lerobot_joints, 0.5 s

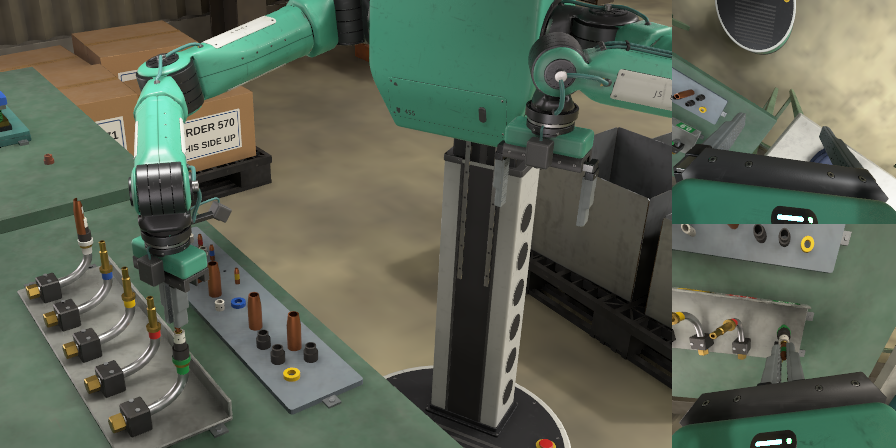R joints 79 23 -84 65 -100 88 -130, 733 -150 171, 0 0 -100, 13 99 0, 9. L joints 90 65 -76 131 98 -100 66, 426 282 331, 0 0 -100, 0 100 0, 110. Torso joints 739. Base. Camera 1501 606 884, -75 -47 -47, -52 85 -1
{"right_j1.pos": 79.1, "right_j2.pos": 22.5, "right_j3.pos": -83.6, "right_j4.pos": 65.0, "right_j5.pos": -100.1, "right_j6.pos": 87.6, "right_j7.pos": -130.4, "right_grip.pos": 8, "left_j1.pos": 89.7, "left_j2.pos": 65.3, "left_j3.pos": -76.4, "left_j4.pos": 130.6, "left_j5.pos": 98.5, "left_j6.pos": -100.1, "left_j7.pos": 66.0, "left_grip.pos": 100, "t1.pos": 739.3, "forward.pos": 0.0, "left.pos": 0.0, "turn_left.pos": 0.0}

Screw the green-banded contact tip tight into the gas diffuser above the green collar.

{"right_j1.pos": 78.9, "right_j2.pos": 22.6, "right_j3.pos": -83.7, "right_j4.pos": 65.1, "right_j5.pos": -100.3, "right_j6.pos": 87.2, "right_j7.pos": -130.3, "right_grip.pos": 0, "left_j1.pos": 89.7, "left_j2.pos": 65.3, "left_j3.pos": -76.4, "left_j4.pos": 130.6, "left_j5.pos": 98.5, "left_j6.pos": -100.1, "left_j7.pos": 66.1, "left_grip.pos": 100, "t1.pos": 739.3, "forward.pos": -0.1, "left.pos": 0.0, "turn_left.pos": 0.0}
